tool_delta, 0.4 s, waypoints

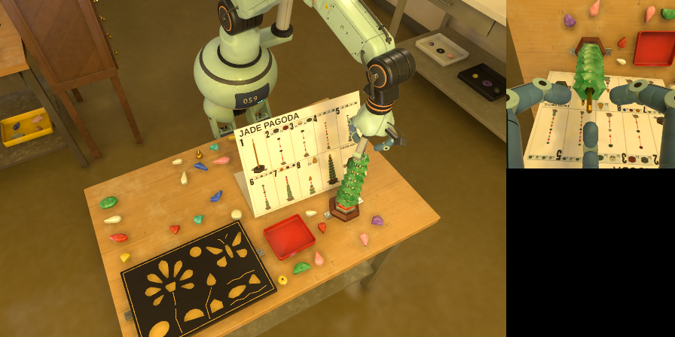R 279 732 618, 1 100 -1, -100 1 4, 45, tips 0 -31 133, 26 15 133, -27 15 132. Base. Camera 1029, -1 79 61, 100 2 0

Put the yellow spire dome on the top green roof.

R486515461499504475500t500500500i500500500m500500500 B500500500
